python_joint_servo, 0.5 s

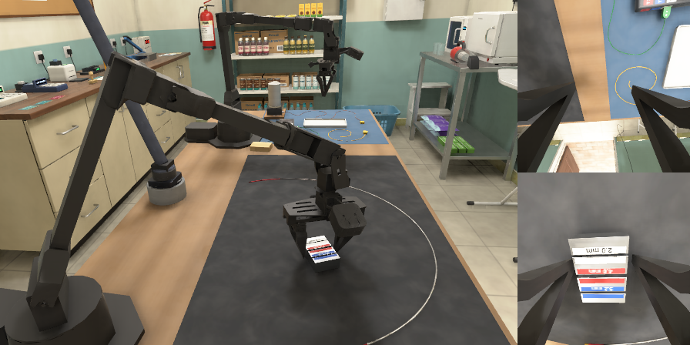R joints 37 29 89 0 65 101, 419 -200 15, -5 -4 -100, 90 44 -6, 66. L joints 4 -3 100 0 83 0, 399 445 191, 0 -1 -100, 7 100 -1, 66. Camera 439 -779 450, -21 89 -42, 98 21 -4
right.servo_j([0.647, 0.504, 1.558, -0.006, 1.141, 1.767])
right.gripper.move(0.066)
left.servo_j([0.069, -0.061, 1.747, 0.008, 1.454, -0.002])
left.gripper.move(0.066)

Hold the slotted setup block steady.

right.servo_j([0.631, 0.484, 1.462, -0.012, 1.285, 1.608])
left.servo_j([0.392, -0.084, 1.818, -0.017, 1.227, 0.107])
